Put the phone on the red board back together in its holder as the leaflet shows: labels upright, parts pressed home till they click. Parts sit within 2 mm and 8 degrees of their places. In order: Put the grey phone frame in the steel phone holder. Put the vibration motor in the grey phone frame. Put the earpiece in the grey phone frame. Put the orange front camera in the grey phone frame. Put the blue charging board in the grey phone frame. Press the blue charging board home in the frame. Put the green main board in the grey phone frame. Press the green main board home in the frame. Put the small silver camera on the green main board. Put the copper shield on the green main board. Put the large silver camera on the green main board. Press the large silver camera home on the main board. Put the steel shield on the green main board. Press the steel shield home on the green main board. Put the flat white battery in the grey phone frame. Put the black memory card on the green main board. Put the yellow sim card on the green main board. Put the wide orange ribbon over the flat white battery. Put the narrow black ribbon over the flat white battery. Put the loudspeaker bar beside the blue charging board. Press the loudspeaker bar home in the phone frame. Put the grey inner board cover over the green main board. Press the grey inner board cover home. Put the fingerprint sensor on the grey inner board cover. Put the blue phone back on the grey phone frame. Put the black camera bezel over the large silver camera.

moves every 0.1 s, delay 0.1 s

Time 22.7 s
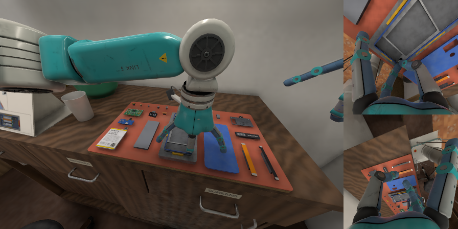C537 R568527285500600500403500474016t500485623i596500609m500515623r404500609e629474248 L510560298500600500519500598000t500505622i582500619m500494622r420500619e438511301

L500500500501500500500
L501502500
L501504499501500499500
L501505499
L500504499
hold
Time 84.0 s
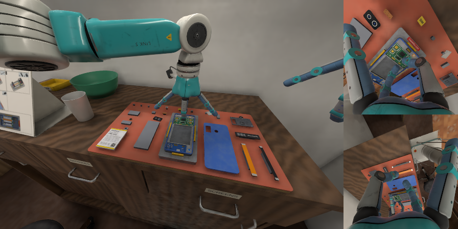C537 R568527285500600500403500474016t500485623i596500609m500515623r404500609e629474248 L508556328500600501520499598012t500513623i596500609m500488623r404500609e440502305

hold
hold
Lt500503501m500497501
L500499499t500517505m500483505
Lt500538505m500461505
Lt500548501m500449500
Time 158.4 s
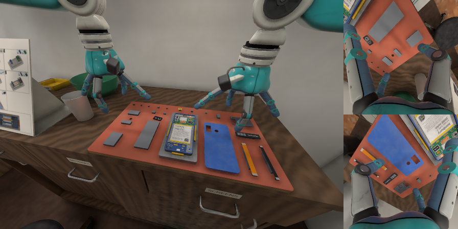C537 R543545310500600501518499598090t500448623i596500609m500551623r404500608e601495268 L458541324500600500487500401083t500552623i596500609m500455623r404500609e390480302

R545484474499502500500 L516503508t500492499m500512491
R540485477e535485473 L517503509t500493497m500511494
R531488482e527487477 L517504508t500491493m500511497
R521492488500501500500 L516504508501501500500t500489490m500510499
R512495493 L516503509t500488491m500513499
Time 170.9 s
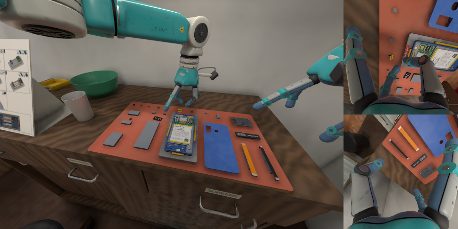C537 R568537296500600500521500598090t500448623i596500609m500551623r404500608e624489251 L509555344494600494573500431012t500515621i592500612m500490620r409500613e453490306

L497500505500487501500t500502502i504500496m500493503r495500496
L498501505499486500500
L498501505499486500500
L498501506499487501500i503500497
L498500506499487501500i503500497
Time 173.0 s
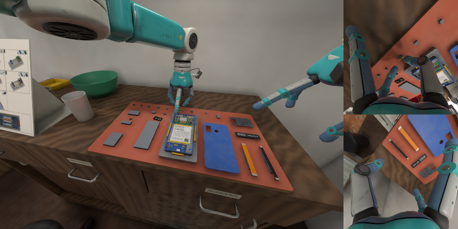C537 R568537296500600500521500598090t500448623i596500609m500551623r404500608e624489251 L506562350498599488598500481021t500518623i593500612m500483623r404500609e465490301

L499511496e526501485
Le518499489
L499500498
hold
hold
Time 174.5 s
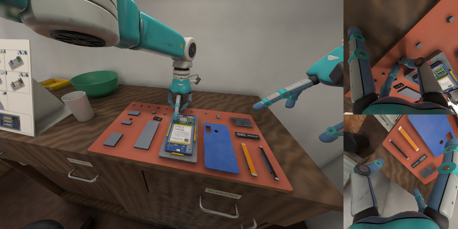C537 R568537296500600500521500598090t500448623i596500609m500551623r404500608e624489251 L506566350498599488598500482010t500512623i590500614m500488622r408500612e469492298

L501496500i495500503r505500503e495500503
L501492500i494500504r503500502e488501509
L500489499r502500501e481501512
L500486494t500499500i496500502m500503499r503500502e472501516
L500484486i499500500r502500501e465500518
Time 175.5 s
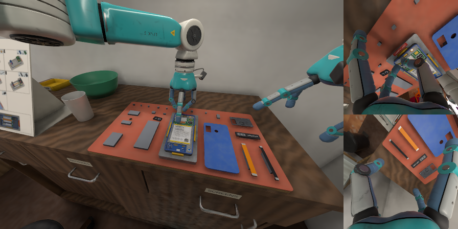C537 R568537296500600500521500598090t500448623i596500609m500551623r404500608e624489251 L507557334497599488598500482007t500510622i585500617m500489622r415500617e446493307

L502502454499501500500t500497499m500505498
L502506466i498500501m500506497r501500501
L501508479i497500502m500507497r503500502
L501507490t500497498i497500502
L501505496i497500502r503500502
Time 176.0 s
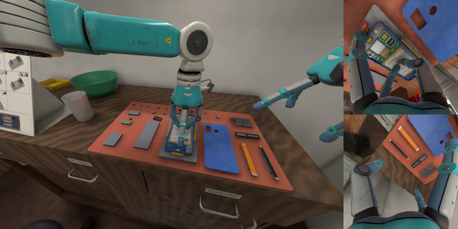C537 R568537296500600500521500598090t500448623i596500609m500551623r404500608e624489251 L507560316497599488598501481006t500509622i584500617m500490623r416500617e439497307

L500502498t500496498m500507496
Li496500502m500508496r502500501
L499501499499501500500i495500503r502500501
Lr502500501
Lm500509495
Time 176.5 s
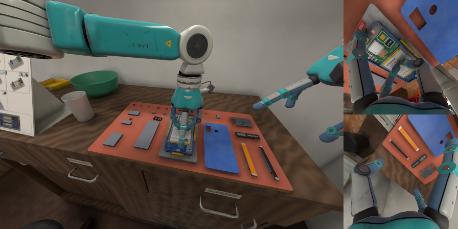C537 R568537296500600500521500598090t500448623i596500609m500551623r404500608e624489251 L508561316498599489598500481006t500509622i585500617m500490623r419500619e439498307

Lt500497499i496500502
Lt500499499i498500501m500504498
Lt500500499i501500500m500499500r499500500
Lt500501500i500500501m500498500
L500500499t500503500i499500501m500497500
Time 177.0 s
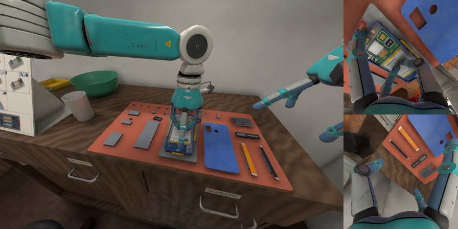C537 R568537296500600500521500598090t500448623i596500609m500551623r404500608e624489251 L508561316498599489598500481006t500509622i587500616m500489623r419500620e439498307

Lt500505500i499500500m500495500r501500500
Lt500506500i502500498m500495500r496500497
Lt500505501i505500496r492500494
Li505500496m500497500r489500493
Lt500502501i506500495m500498501r490500493
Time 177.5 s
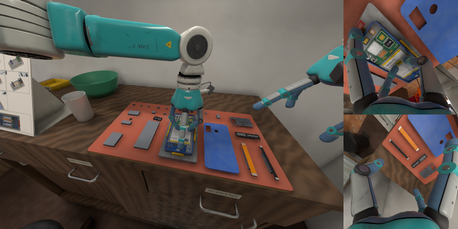C537 R568537296500600500521500598090t500448623i596500609m500551623r404500608e624489251 L508561316497599488598500480019t500516622i591500613m500484623r414500616e439498307

Lr492500494
hold
Li502500499r497500497
L500497499
L500495499r498500498
L500491499r498500498
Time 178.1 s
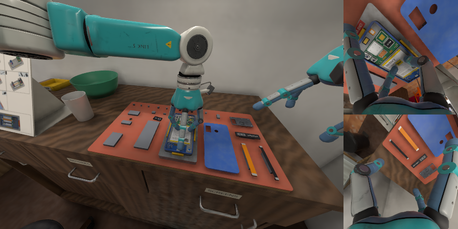C537 R568537296500600500521500598090t500448623i596500609m500551623r404500608e624489251 L508561316497599488598500480022t500517623i596500608m500482623r406500611e439498307

L499487499r498500498
L499486499
L500487500
L500491500r498500498
L500495499
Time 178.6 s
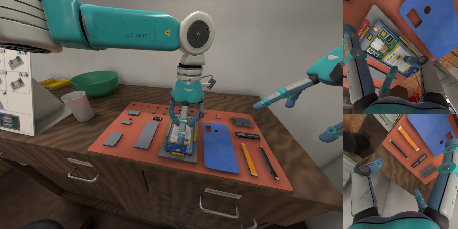C537 R568537296500600500521500598090t500448623i596500609m500551623r404500608e624489251 L508555316497599488598500480022t500517623i596500609m500482623r407500612e439496308

hold
Lr498500498
Lr496500496
hold
Rt500502500m500499500
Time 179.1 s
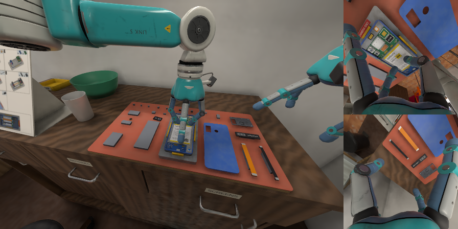C537 R568537296500600500521500598090t500448623i596500609m500551623r404500608e624489251 L508554316497599488598500480022t500517623i596500609m500482623r408500613e439495308

R499501499t500510499m500490499 L497495499
R497505500t500513496m500488496 L493489500501502500500
R493507501t500510497m500487495 L483485502501504499500
R488507503t500508495m500486490 L471484503501507499500
R482506505t500512492m500487492 L460485504502509500500
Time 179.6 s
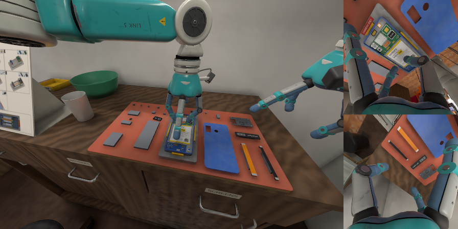C537 R567539296500600500521500598066t500460620i596500609m500540620r404500608e623490252 L504551316498599489597500477022t500517623i596500609m500482623r408500612e435493309

R477506506500501500500t500512492m500489494 L454486504503511500500
R474506507m500490498 L452487504502512499500e453493497
R472506508m500489499 L452487505502512499500
R471506508t500502499m500487499 L452488505502512499500
R470506508500501500500t500503500m500494500 L452488505502512499500
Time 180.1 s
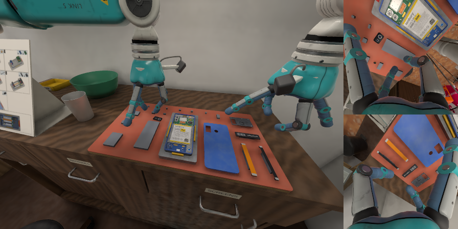C537 R554543300500600500521500598036t500474611i596500609m500523612r404500608e614494260 L480544319497600494591500458022t500517623i596500609m500482623r408500612e411488309

R470505509t500505500m500494500 L452489505502511498500
R470505509t500512500 L452490505503511498500
R470505508t500502499m500497498r501500501 L456490504502511499500
R471505508t500502498i497500503m500493496r504500503 L463491504501509499500
R472506508500501500500t500504500i501500500m500499500r499500500 L472494503501507499500
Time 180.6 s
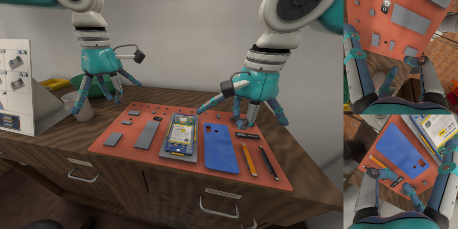C537 R538547305500600500522500597018t500483611i596500609m500514611r404500608e600497268 L455539322499600499580500440022t500517623i596500609m500482623r408500612e387481300

R471506509t500504501 L480495502501505500500
R470505509t500504501 L489497500
R471506508t500500499m500499499r499500500
R471507508501501500500t500502500m500501500 L500499499500500500500
R472507508
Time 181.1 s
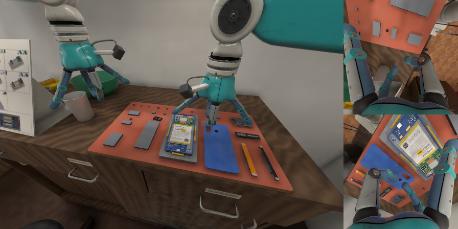C537 R523551311500600499523500597013t500486611i595500610m500512611r403500608e584499274 L446537323500600500575500434022t500517623i596500609m500482623r408500612e379478296

R474508507
R478508506500500500500r499500499
R483508504 L500498499
R489508502
R493507501
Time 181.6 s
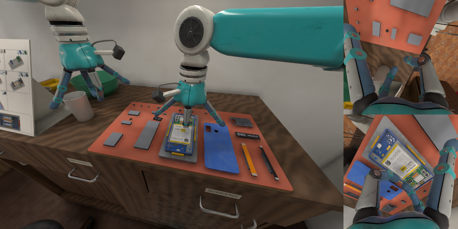C537 R510556315501600500524500597012t500487611i595500610m500513611r405500610e570500276 L446537323500600500575500434022t500517623i596500609m500482623r408500612e379478296

R497506500
R499504500
hold
R500499499
hold
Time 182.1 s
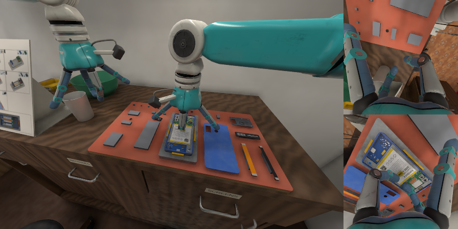C537 R508559315500600500524500597012t500487611i595500610m500513611r405500610e568501276 L446537323500600500575500434022t500517623i596500609m500482623r408500612e379477296

hold
R501500499
R503506498
R505513497
R504514497
R502510499
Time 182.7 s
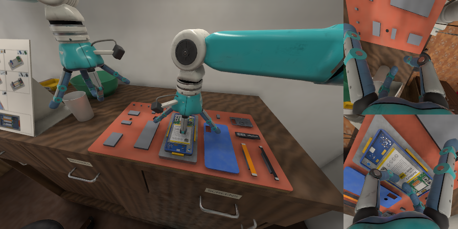C537 R510563315500600500524500597012t500487611i595500610m500513611r405500610e569503275 L446537323500600500575500434022t500517623i596500609m500482623r408500612e379477296

R500504499
hold
R500499499
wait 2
Rt500505500m500495500
hold
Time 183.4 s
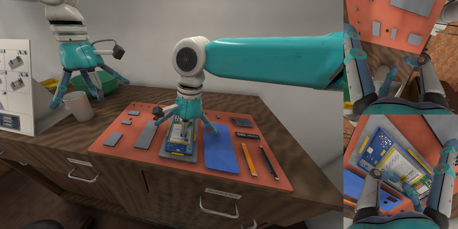C537 R510565315500600500524500597012t500488611i595500610m500513611r405500610e569504274 L446537323500600500575500434022t500517623i596500609m500482623r408500612e379477296

hold
Rt500501499m500499499
Rt500503497i499500500m500495496r500500499
Ri497500503m500494496r503500503
Rt500504497i495500504m500494496r505500504
Ri496500503r505500504
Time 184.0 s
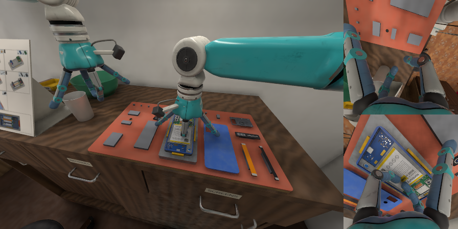C537 R510565315500600500524500597007t500490611i592500612m500511611r408500612e569504274 L446537323500600500575500434022t500517623i596500609m500482623r408500612e379477296

Ri496500503
Ri496500503r504500503
hold
Rt500502499i499500501m500497498r501500500
Rt500499500i502500498m500499500r498500499
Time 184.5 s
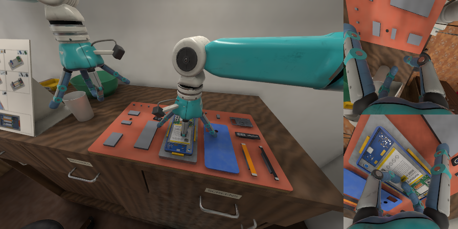C537 R510565315500600500524500597007t500490611i587500616m500511611r413500616e569504274 L446537323500600500575500434022t500517623i596500609m500482623r408500612e379477296

Rt500498500m500502500
hold
Rt500498500i504500497
Ri504500497m500502500
hold
R500498499
R499497499
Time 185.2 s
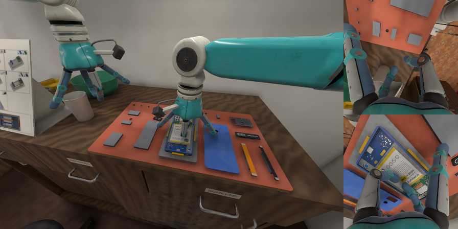C537 R510565315500600500524500597011t500488611i587500616m500513611r411500615e569504274 L446537323500600500575500434022t500517623i596500609m500482623r408500612e379477296

R497497500i504500497r499500499
R496497500r496500497
R496498500r494500495
R497500500i503500497
R498501500i503500497r497500497
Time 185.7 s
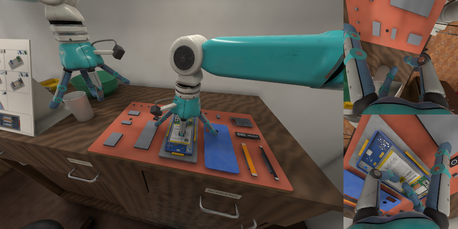C537 R509565315500600500524500597012t500488611i589500614m500513611r407500611e568504274 L446537323500600500575500434022t500517623i596500609m500482623r408500612e379477296

Ri504500497r497500497
Ri504500497
R500499499r498500498
Ri503500497
Ri503500497
Ri503500497r498500498
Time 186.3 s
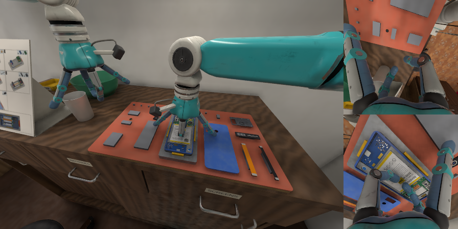C537 R508565315500600500524500597012t500488611i592500612m500513611r408500612e567504274 L446537323500600500575500434022t500517623i596500609m500482623r408500612e379477296

Ri502500498r496500496
Rt500504500i505500496m500495500
hold
Rt500504500
Rt500500499m500499500
Rt500502498i500500499m500496497r497500497
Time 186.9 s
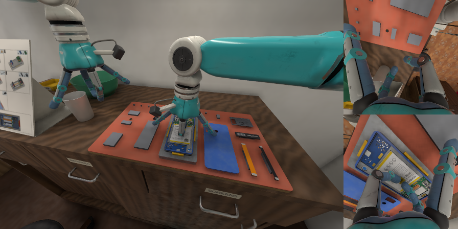C537 R508565315500600500524500597007t500490612i595500609m500511612r408500612e567504274 L446537323500600500575500434022t500517623i596500609m500482623r408500612e379477296

Rt500503497i496500503m500494495r500500499
Rt500504498i495500504m500494496r502500502
Ri496500503r502500502
Ri498500502r502500501
Rr502500501
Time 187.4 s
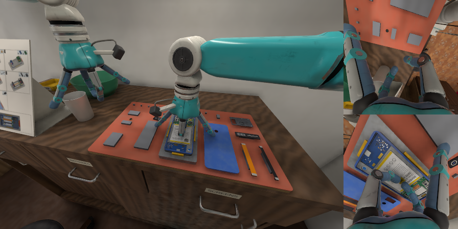C537 R508565315500600500524500597007t500490611i587500616m500510611r411500615e567504274 L446537323500600500575500434022t500517623i596500609m500482623r408500612e379477296

hold
R500498499e501497502
R500496499
R501493501t500504497i499500501r497500498
R501490502
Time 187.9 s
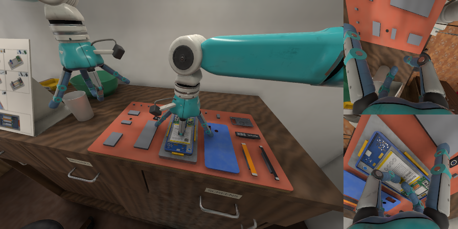C537 R508564315500600500524500597007t500490611i588500616m500510611r417500619e567503275 L446537323500600500575500434022t500517623i596500609m500482623r408500612e379477296

R504489508500499500500
R509489516500498500500
R514492522500498500500
R516498526500498500500
R514504523500498500500
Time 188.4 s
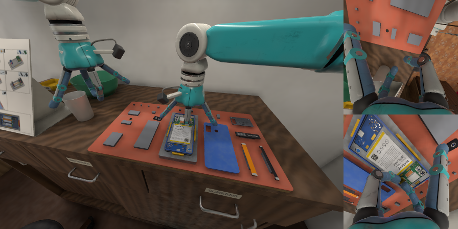C537 R513560323500600500522500598007t500490611i586500617m500510611r415500618e568500276 L446537323500600500575500434022t500517623i596500609m500482623r408500612e379477296

R508508514
R503507505
R501503501
hold
hold
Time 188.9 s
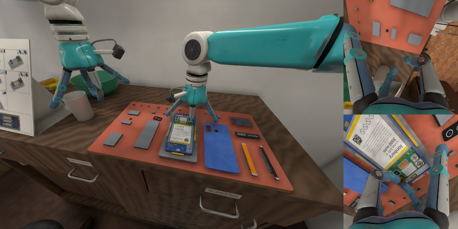C537 R516563329500600500520500598007t500490611i586500617m500510611r415500618e565499277 L446537323500600500575500434022t500517623i596500609m500482623r408500612e379477296

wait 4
R500500499
R499501499
R499502499
R500502499
R500502499
